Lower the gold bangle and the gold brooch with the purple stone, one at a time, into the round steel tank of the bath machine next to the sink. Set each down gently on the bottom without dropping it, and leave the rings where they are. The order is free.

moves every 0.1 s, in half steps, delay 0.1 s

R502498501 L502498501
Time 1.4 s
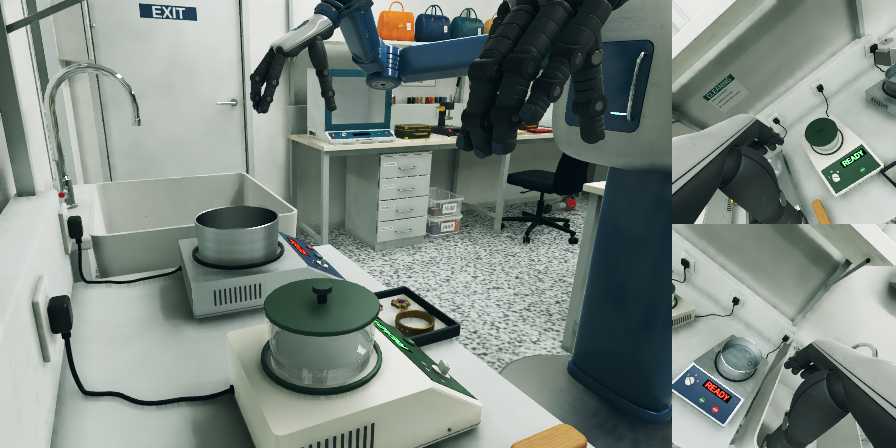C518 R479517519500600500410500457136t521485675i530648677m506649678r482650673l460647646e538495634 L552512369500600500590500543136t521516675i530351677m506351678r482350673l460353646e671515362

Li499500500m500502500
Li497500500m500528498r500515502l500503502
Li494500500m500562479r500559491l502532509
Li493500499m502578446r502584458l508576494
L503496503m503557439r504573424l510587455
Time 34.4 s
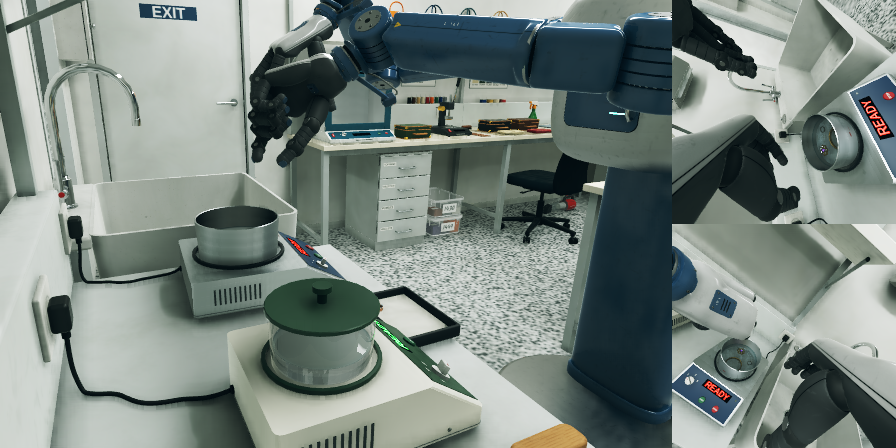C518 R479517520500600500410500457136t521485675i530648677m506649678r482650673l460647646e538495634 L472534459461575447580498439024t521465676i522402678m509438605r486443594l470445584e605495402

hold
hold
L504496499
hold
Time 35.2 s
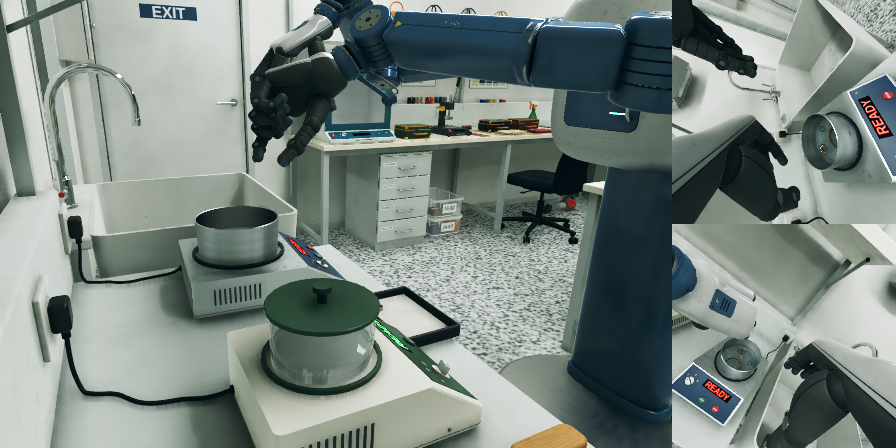C518 R479517520500600500410500457136t521485675i530648677m506649678r482650673l460647646e538495634 L472534458461575447580498440024t521465676i522402678m509438605r486443594l470445584e605495401

hold
hold
hold
hold
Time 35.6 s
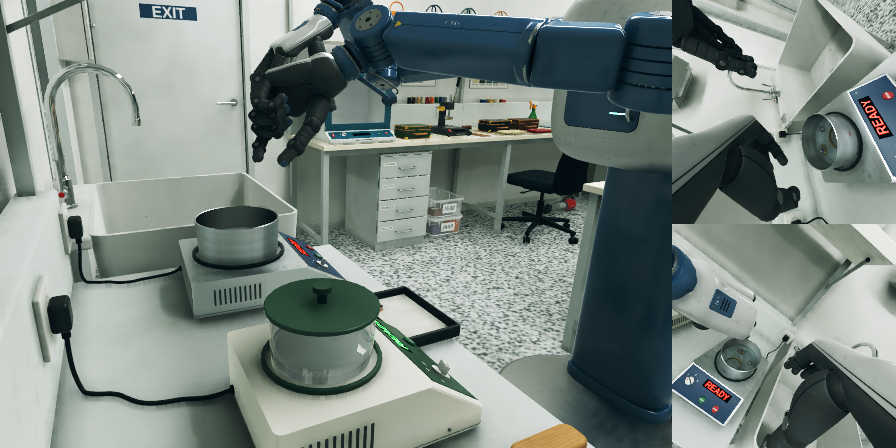C518 R479517520500600500410500457136t521485675i530648677m506649678r482650673l460647646e538495634 L472534458461575447580498440024t521465676i522402678m509438605r486443594l470445584e605495402

hold
hold
hold
hold
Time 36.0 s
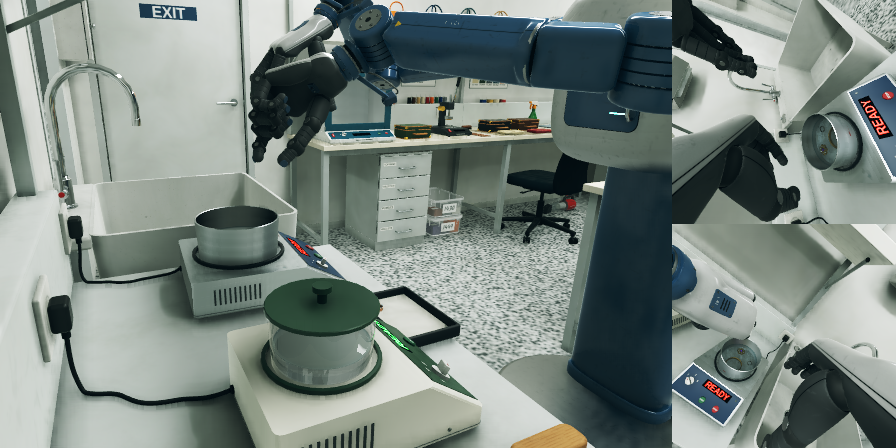C518 R479517520500600500410500457136t521485675i530648677m506649678r482650673l460647646e538495634 L472534458461575447580498440024t521465676i522402678m509438605r486443594l470445584e605495402

hold
hold
hold
hold
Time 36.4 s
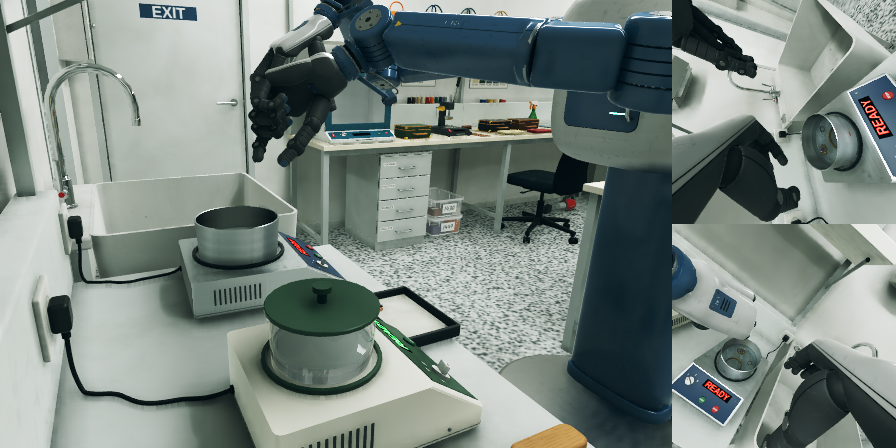C518 R479517520500600500410500457136t521485675i530648677m506649678r482650673l460647646e538495634 L472534458461575447580498440024t521465676i522402678m509438605r486443594l470445584e605495402

done
